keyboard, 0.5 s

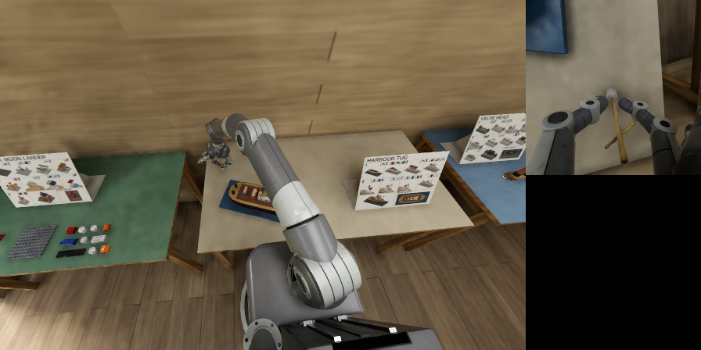R -247 871 688, -10 99 3, -97 -10 21, 15, tips 0 -20 176, 30 125 157, 0 18 178, -30 124 157. Base. Camera 926, 0 82 57, 100 0 0

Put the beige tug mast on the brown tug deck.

> x15 thumb 0 7 -1 middle 0 -7 -1
